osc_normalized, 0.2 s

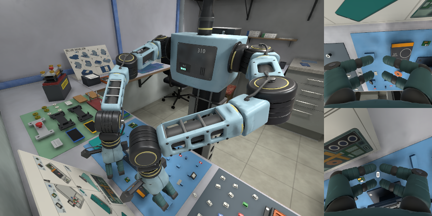R 582 -16 21, 8 -4 -100, -38 -92 0, 4, tips 19 -10 109, 19 10 109, -19 10 109, -19 -10 109. L 547 173 52, -14 1 -99, -6 -100 0, 16, tips 19 16 109, 19 -16 109, -19 -15 109, -19 16 109. Base. Camera 725 354 506, -64 -57 -52, -67 74 0

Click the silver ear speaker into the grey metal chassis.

[0.003, -0.004, -0.013, 0.003, -0.008, 0.003, 0.92, 0.000, 0.000, 0.000, 0.000, 0.000, 0.000, 0.000, 0.000, 0.000, 0.000, 0.000, 0.000, 0.000, 0.000, 0.000, 0.000, 0.000, 0.000, 0.72, 0.000, 0.000, 0.000, 0.000, 0.000, 0.000, 0.000, 0.000, 0.000, 0.000, 0.000, 0.000, 0.000, 0.000, 0.000]
